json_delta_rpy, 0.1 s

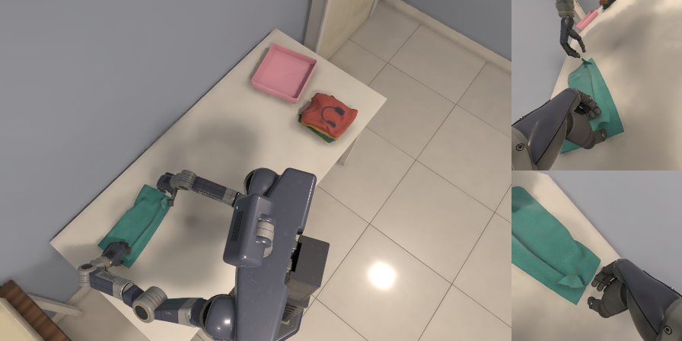R 516 -250 51, 0 0 -100, 99 -11 0, 19, tips 15 30 124, 21 64 125, 4 63 125, -13 64 122, -27 66 109. L 593 71 24, -1 -7 -100, 15 99 -7, 29, tips 15 -25 124, 21 -69 125, 4 -69 125, -12 -69 121, -28 -72 109. Base. Camera -6 275 1747, 10 -40 -91, -96 -28 2

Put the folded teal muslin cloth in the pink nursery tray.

{"right": {"position": {"x": -0.3, "y": 0.4, "z": 2.7}}, "left": {"position": {"x": 0.1, "y": 0.0, "z": 1.8}}}
